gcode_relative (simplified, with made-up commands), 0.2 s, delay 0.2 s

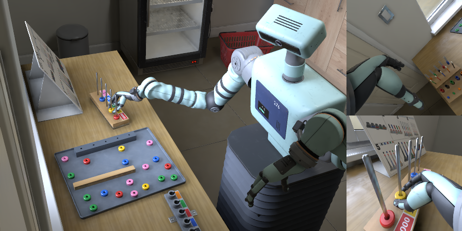R 520 -510 45, 68 19 -70, 26 -97 0, 12, tips 13 22 104, 13 56 105, 6 37 54. L 404 389 426, 0 0 -100, -100 0 0, 81, tips 13 10 103, 18 -89 104, 3 -90 105. Base. Camera 889 870 1137, -34 -71 -62, -92 39 6

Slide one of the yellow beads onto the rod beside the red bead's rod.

T1 G91 G1 X-5.8 Y-1.4 Z1.2 A0.0 B0.0 C0.0 S15.9
T1 M100 (thumb) -0.1 -2.4 0.2
T1 M100 (index) -0.1 2.0 0.2
